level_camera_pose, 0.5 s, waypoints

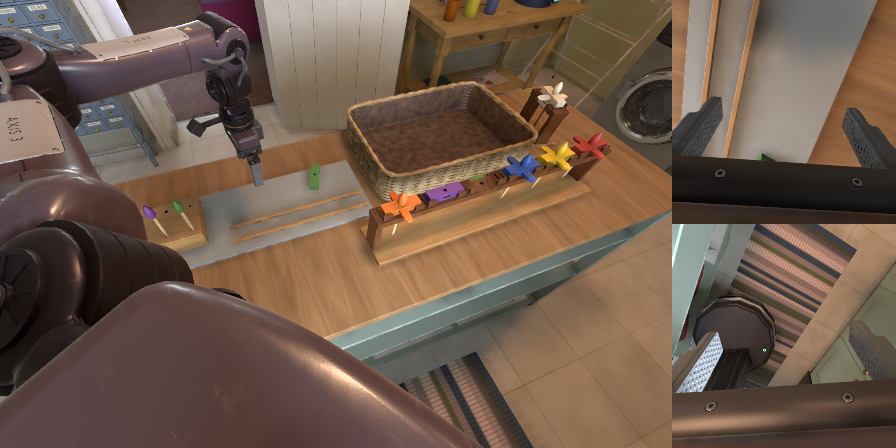R 555 366 61, 0 100 0, 80 0 -59, 110. L -214 511 537, -5 100 -3, -52 0 86, 104. Base. Head 36 54. Camera 1542, 0 81 58, 100 0 0
R639591265500600500580500441110 L446628384495600497448500586104 B500500500 E500500

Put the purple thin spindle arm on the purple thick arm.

R639592265 L419640382499600497403500524104
